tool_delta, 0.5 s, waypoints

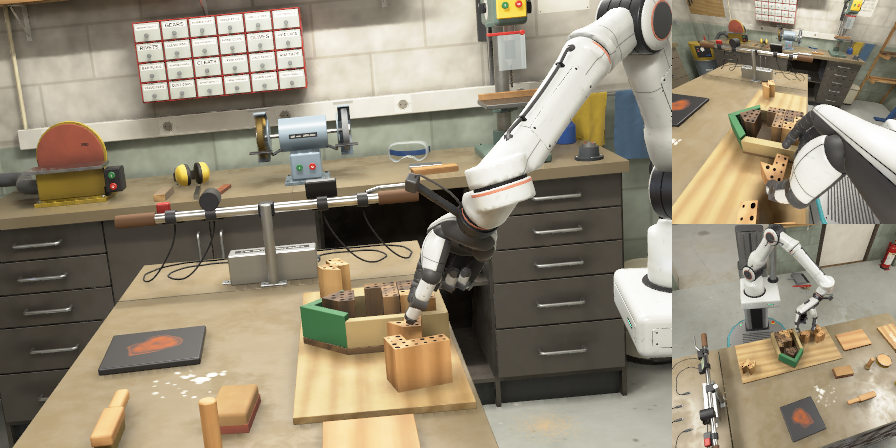R 85 472 1441, -47 88 6, 12 -1 99, 43, tips 21 22 177, 22 111 178, 9 61 106, -14 57 94, -30 56 85. Base. Camera 584, -2 22 97, 100 9 0

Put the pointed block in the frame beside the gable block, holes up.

R486498523500500500499t500501500i500500500m500500500r500500500l501500500 B500500500
